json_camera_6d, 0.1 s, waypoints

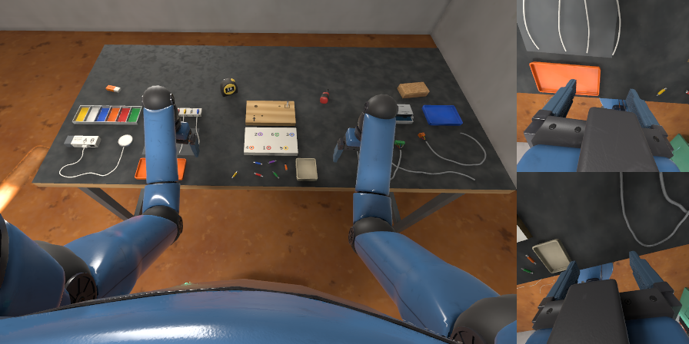R 307 -45 824, 0 50 87, 99 9 -5, 94. L -258 -72 841, 0 50 87, 99 11 -6, 94. Camera 785, 0 -50 -87
{"right": {"position": [0.307, -0.045, 0.824], "rotation": [0.106, -0.861, 0.498, 0.994, 0.091, -0.053], "gripper": 0.094}, "left": {"position": [-0.258, -0.072, 0.841], "rotation": [0.124, -0.859, 0.497, 0.992, 0.107, -0.062], "gripper": 0.094}}

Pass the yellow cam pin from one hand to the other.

{"right": {"position": [0.307, -0.045, 0.824], "rotation": [0.106, -0.861, 0.498, 0.994, 0.092, -0.053], "gripper": 0.054}, "left": {"position": [-0.208, -0.053, 0.839], "rotation": [0.244, -0.839, 0.487, 0.970, 0.211, -0.122], "gripper": 0.054}}
